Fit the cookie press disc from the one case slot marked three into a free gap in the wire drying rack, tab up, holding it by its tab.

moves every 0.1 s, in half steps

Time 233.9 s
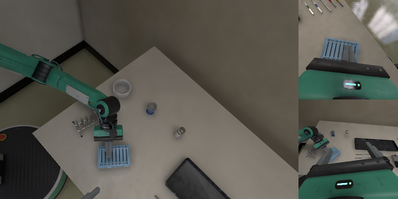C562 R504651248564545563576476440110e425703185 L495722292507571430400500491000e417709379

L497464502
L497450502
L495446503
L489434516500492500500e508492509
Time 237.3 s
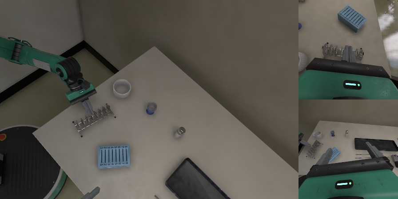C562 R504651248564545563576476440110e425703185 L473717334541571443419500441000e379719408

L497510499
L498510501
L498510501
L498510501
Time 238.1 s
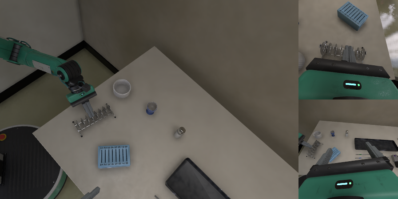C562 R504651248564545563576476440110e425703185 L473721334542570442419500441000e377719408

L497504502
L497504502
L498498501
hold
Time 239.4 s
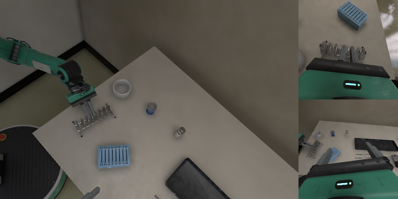C562 R504651248564545563576476440110e425703185 L473721334541571443419500441013e377719408

L494480506
L489464512500500500520
L482446523
L475432532500502500540
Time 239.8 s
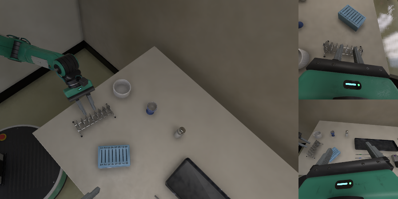C562 R504651248564545563576476440110e425703185 L471713337541571443419500441042e378717411

L471424540500500500531
L468428539500500500527
L472440534e503480527
L479456527e505486518
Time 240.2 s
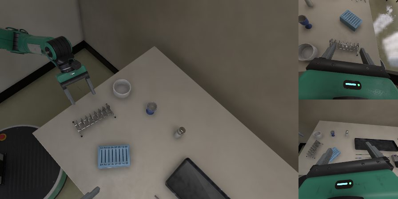C562 R504651248564545563576476440110e425703185 L465699345542571443419500441080e379712418

L490476514
hold
hold
hold
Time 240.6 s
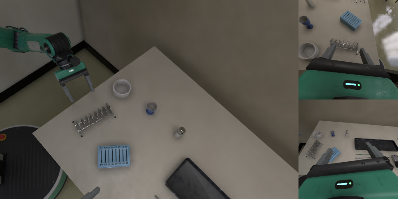C562 R504651248564545563576476440110e425703185 L465697346541571443419500441080e379712420

hold
hold
hold
hold
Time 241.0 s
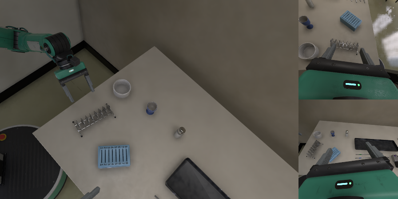C562 R504651248564545563576476440110e425703185 L465697346541571443419500441080e379712420

hold
hold
hold
hold
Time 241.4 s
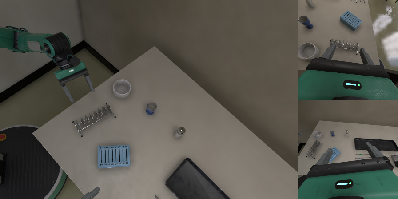C562 R504651248564545563576476440110e425703185 L465697346541571443419500441080e379712420

done
